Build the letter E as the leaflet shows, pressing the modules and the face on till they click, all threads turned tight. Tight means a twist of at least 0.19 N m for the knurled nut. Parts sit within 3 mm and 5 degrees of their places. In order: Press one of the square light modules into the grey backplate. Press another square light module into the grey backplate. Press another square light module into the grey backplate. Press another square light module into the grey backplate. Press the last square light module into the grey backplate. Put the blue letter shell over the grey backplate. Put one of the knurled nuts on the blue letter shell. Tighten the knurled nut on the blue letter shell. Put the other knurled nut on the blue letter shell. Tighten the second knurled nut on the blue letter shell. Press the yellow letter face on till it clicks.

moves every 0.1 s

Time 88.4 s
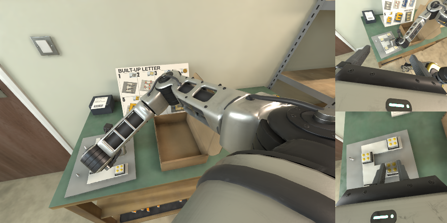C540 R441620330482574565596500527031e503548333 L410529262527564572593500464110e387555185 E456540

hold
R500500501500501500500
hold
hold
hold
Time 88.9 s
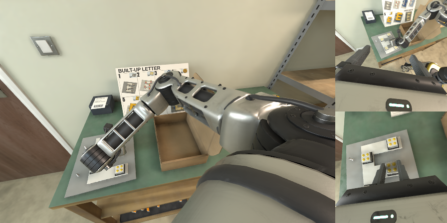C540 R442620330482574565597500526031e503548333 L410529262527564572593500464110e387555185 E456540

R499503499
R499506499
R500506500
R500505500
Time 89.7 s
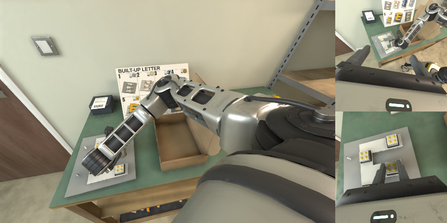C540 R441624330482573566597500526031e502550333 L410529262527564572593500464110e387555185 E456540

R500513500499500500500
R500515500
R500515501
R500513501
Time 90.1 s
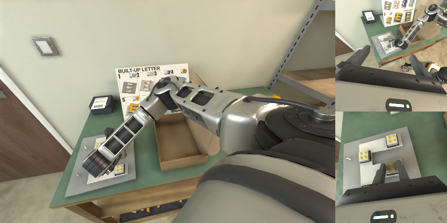C540 R441624330482572567597500525031e501551332 L410529262527564572593500464110e387555186 E456540

R500506500
R500500500
R500499500
hold
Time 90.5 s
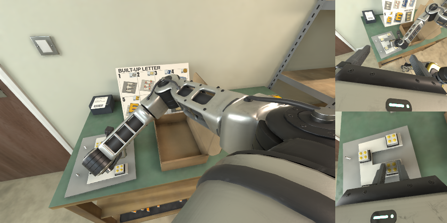C540 R441624330483574565597500526031e503551332 L410529262527564572593500464110e387555185 E456540

R499498500
hold
R499498500500500500513
hold
hold
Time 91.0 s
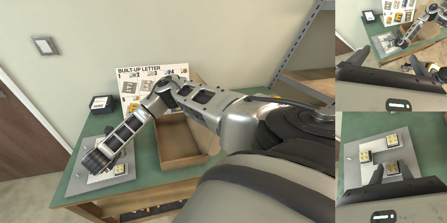C540 R441623330483574565597500525044e503551332 L410529262527564572593500464110e387555185 E456540

R501501500
hold
hold
hold
R500494500 L495497498500499500500
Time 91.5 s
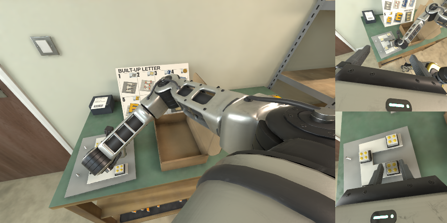C540 R441624330483574565597500526044e503550332 L410529262527564572593500464110e387555185 E456540

R500486499500499500500e500489503 L488493494499497500494
R499473496500496500500e502481506 L477487489498493501500e497483486
R499462492501493500500e505476507 L466481486498490501496e497476479
R498455486502489501500e504472507 L459478482497489501500e499472475
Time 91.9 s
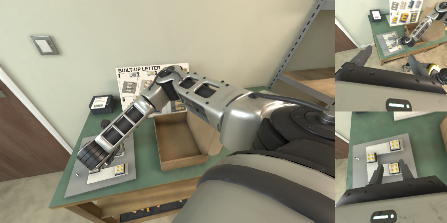C540 R441612328479574564595500531044e504543335 L401523258520566573596500473100e386548180 E456540

R497453481502486501500 L456478480497488501496e500472478
R496452479502485500500 L454479478497487501500e501475481
R496452479502485500500 L453481477498486500495e502479484
R496452479501485501500 L453485475498486500500e503484485
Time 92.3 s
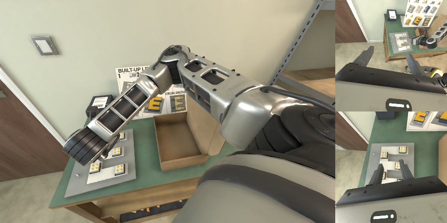C540 R440591319464571560586500552044e506530336 L381514248506569572600500492091e386537171 E456540

R496451478501485501500 L453488474498485501495e504484482
R496452478502484501500 L453492472498484501500
R496452478502484502500 L454495470499484500495
R496452479501485502500 L458499469499483500500
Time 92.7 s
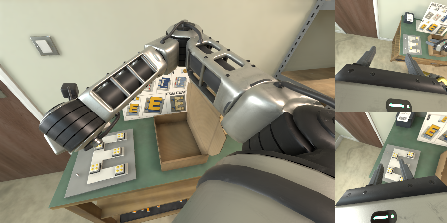C540 R438570309449569551571500570044e510518337 L360510236490571570599500515081e388532166 E456540

R496452478501485501500 L463502468500481500496
R496451478501484501500 L470505468500481501500
R496451478501484502500e513476496 L477508470501481501495
R496451478501484502500e513476495 L485510473501481501500
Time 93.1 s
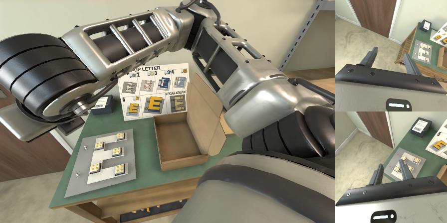C540 R436549300437567539552500585044e515508335 L347512222470570565591500542072e392532156 E456540

R496451478501485502500 L491511474501482501500
R496455480501486502500 L498511475502482502500
R497460482500487502500 L504512478502482502500
R498471487500490501500 L511512480502482502500e540480463
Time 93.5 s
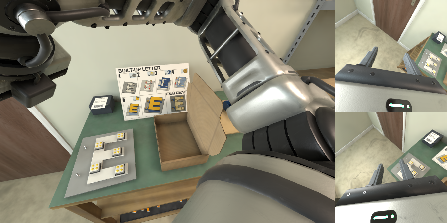C540 R435529291428565525533500595044e519501334 L345517211452568555576501565072e406527139 E456540

R499482493500494501500 L515512482502482501497e539482470
R499492497500497501500 L516512483502483501500e536486476
R499498499 L515512485501485502500e529491483
L511508489501489502500e520496489
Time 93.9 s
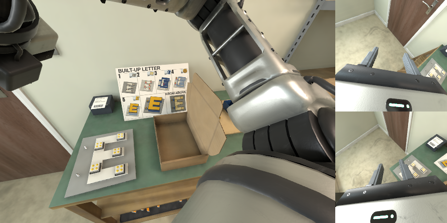C540 R435524289426564521527500596044e520499333 L351522205439565544559500581069e421521128 E456540

L507505494501494500500e512497494
L503503497
L501501499500499500500
L500500500
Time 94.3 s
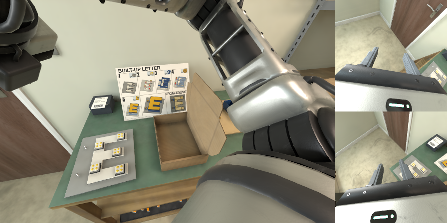C540 R434524289426564521527500596044e520499333 L354524202434564540551500586069e425520126 E456540

hold
hold
B500500497
B500500492
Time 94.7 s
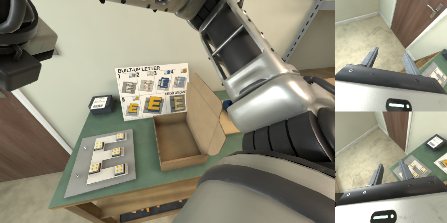C540 R434524289426564521527500596044e519499333 L354524202434564539551500586069e425520126 E456540

B500500486
B500500480
R501500501 L500500501 B500500474
B500500468
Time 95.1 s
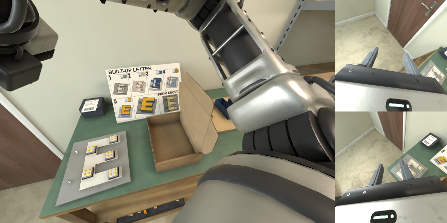C540 R435524289426564521527500596044e519499333 L354524202434564539551500586069e426520125 E456540

B500500462
B500500457
B500500453
L500500501 B500500448
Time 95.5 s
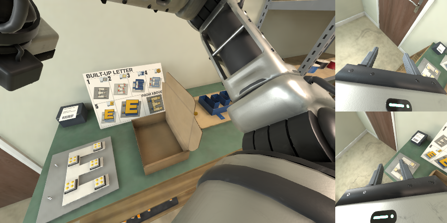C540 R435524289426564521527500596044e518500334 L354524202434564539551500586069e426520125 E456540

B500500443
B500500438
B500500435
L500500500500501500500 B500500431
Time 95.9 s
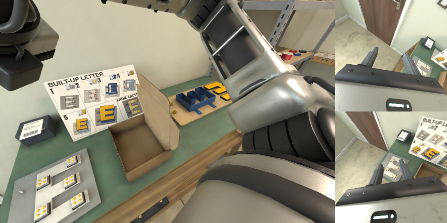C540 R435524289426564521527500596044e517500334 L353524203434564539551500586069e427520124 E456540

B500500428
B500500425
B500500422
B500500420
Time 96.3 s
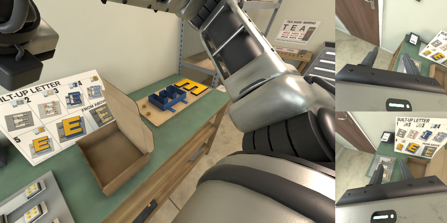C540 R435524289426564521527500596044e517500334 L353524203435564540552500585069e427520124 E456540

L500499501 B500500418
R501500500 B500500417
L500500500 B500500416
B500500415
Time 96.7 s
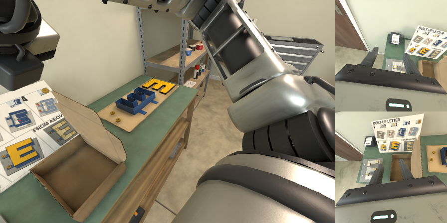C540 R435524289426564521527500596044e517500334 L353524203435564540552500585069e427520124 E456540

B500500415
B500500416
B500500416
B500500417
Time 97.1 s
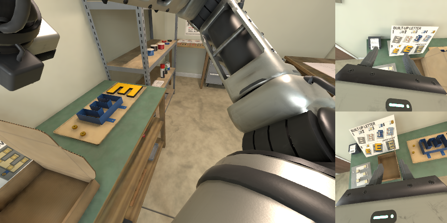C540 R435524289426564521527500596044e517500334 L353524203435564540552500585069e427520124 E456540

B500500419
B500500421
B500500423
B500500426
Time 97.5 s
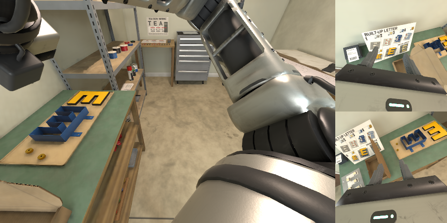C540 R435524289426564521527500596044e517500334 L353524203435564540552500585069e427520124 E456540

B500500429
B500500433
B500500436
B500500440
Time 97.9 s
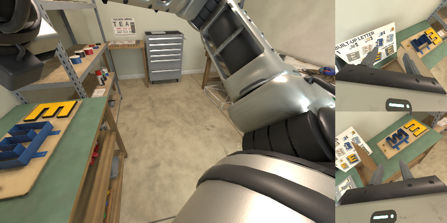C540 R435524289426564521527500596044e518500334 L353524203435564540552500585069e426520124 E456540

R499500500 B500500445
L500500499 B500500450
B500500455
B500500460
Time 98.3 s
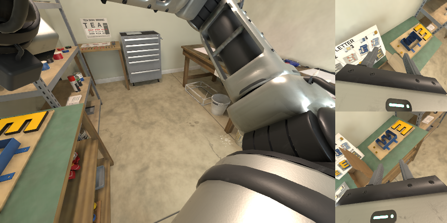C540 R435524289426564521527500596044e518500333 L353524203435564540552500585069e426520125 E456540

B500500465
B500500470
L500500499 B500500476
B500500482
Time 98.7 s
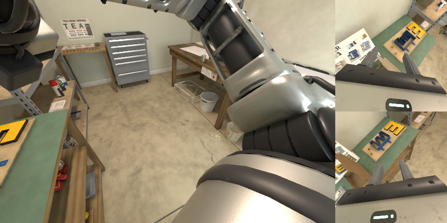C540 R435524289426564521527500596044e519500333 L353524202435564540552500585069e425520126 E456540

R500500499 L501500498500499500500 B500500488
B500500494
L500500500
hold
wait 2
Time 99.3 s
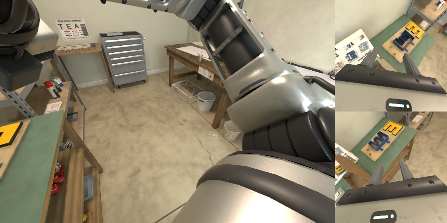C540 R435524289426564521527500596044e520499333 L353524202434564539551500586069e424520126 E456540

B501500499
B504500492
B510500479
B518499465
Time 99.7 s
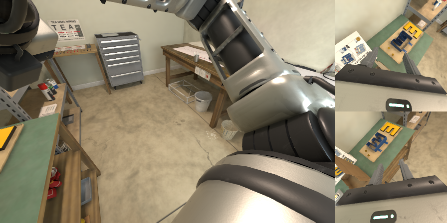C540 R435524289426564521527500596044e519500333 L353524202434564539551500586069e426520125 E456540

L499501503 B524499453
R500501503 B529499443
B533498435
L500499501 B536498429
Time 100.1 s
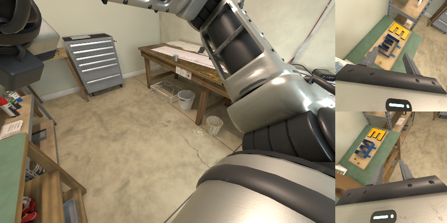C540 R435524289426564521527500596044e519500333 L353524203434564539551500586069e428520123 E456540

B537497426
L500500501 B537497427
B536498430
B533498435
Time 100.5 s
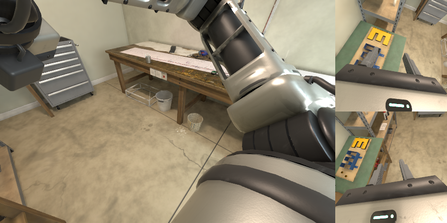C540 R435524289426564521527500596044e519500332 L353524203434565539551500586069e428520123 E456540

B529498443
L501499499 B523499453
B517500465
R500499498 B510500479
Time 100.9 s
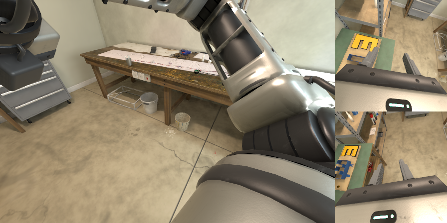C540 R435524289426564521527500596044e520500333 L353524203434565539551500586069e425520125 E456540

L501500497
hold
R501500498 L501499498
hold
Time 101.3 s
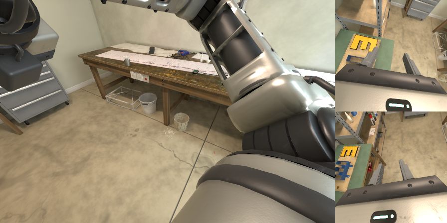C540 R435524289426564521527500596044e520500333 L354524202434564539551500586069e424520126 E456540

hold
hold
hold
E502499
E515499
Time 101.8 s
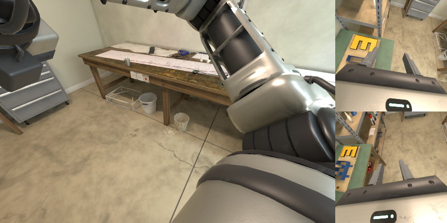C540 R435524289426564521527500596044e520500333 L353524202434564539551500586069e424520126 E456540

E539500
E570500
E601500
E626499
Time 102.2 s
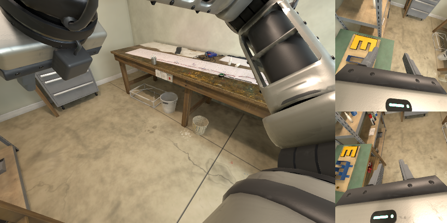C540 R452524303434564538550500586044e545500325 L352524239446564554571500570069e401520148 E470540

E645499
E656499
E659499
E652499
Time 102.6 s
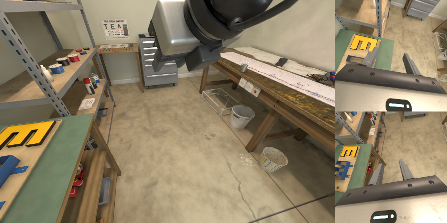C540 R507524316471564571592500538044e595500277 L389524327490564576599500513069e373520224 E508540

E637499
E615499
E586499
E553500
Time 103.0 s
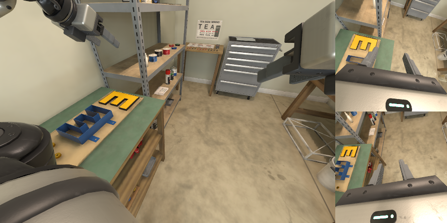C540 R551524300511564576599500485044e606500221 L455524370531564570592500460069e389520290 E539540

hold
hold
hold
hold
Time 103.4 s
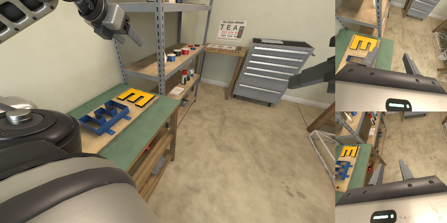C540 R557524295518564575597500476044e605500212 L468524373537564567588500452069e395520300 E544540

hold
hold
L496504501500498500500
L491509502500495500500
L484516504500490500500
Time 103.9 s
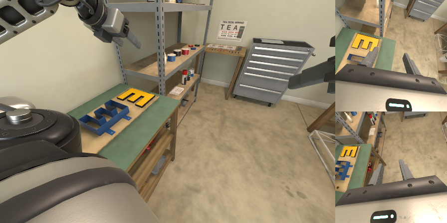C540 R557524295518564575597500476044e605500212 L466527374533564569590500457069e394520298 E544540

L478523506500486500500
L474528507500483500500
L471530508500482500500
L470531508499482500500
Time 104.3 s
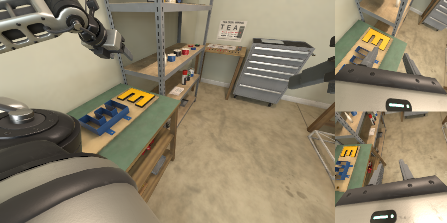C540 R557524295518564575597500476044e605500212 L454539377515564575598500481069e392517291 E544540

L470531508499482500500
L470531508500481500500
L470531508500481500500
L470532508500481501500
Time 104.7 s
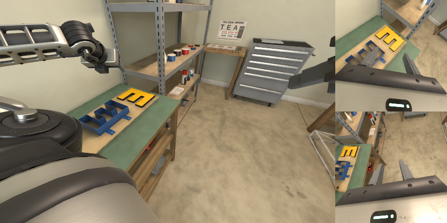C540 R557524295518564575597500476044e605500212 L441553381493565576600499509069e392516289 E544540

L470531508500481501500
L470531508499481500500
L471531508499482500500
L470531508500482500500
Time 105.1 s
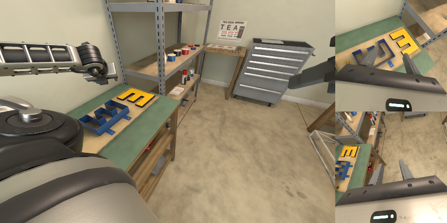C540 R557524295518564575597500476044e605500212 L428567385473565571593500536069e393516294 E544540

L470531508500481500500
L470531508500481500500
L471532507500481500500
L471532507499481500500
